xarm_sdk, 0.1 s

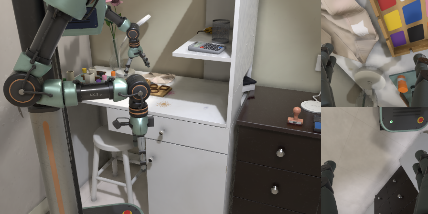R 203 -259 846, 0 0 -100, 0 100 0, 126, tips 0 -75 146, 12 74 147, -12 74 147. L 272 633 836, 6 23 -97, -87 -46 -16, 126, tips 0 75 146, 12 -74 147, -12 -74 147. Base. Camera 135 -1198 1462, 13 89 -43, 99 -15 -2
right.set_servo_cartesian([203.4, -259.4, 846.2, -179.9, 0.0, 180.0])
right.set_gripper_position(850)
right.move_thumb(0.0, -74.9, 145.6)
right.move_index(11.5, 73.6, 146.7)
right.move_middle(-11.5, 73.6, 146.7)
left.set_servo_cartesian([271.6, 632.9, 835.6, -170.7, 9.8, -60.5])
left.set_gripper_position(850)
left.move_thumb(0.0, 75.5, 145.6)
left.move_index(11.5, -73.6, 146.5)
left.move_middle(-11.5, -73.7, 146.8)
base.move(0.0, 0.0, 0.0)

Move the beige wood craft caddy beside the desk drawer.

right.set_servo_cartesian([203.3, -259.3, 846.3, -180.0, 0.0, 180.0])
left.set_servo_cartesian([277.2, 599.7, 834.7, -173.2, 5.6, -52.3])
left.move_thumb(0.0, 74.6, 145.6)
left.move_index(11.5, -73.0, 146.6)
left.move_middle(-11.5, -73.1, 146.9)
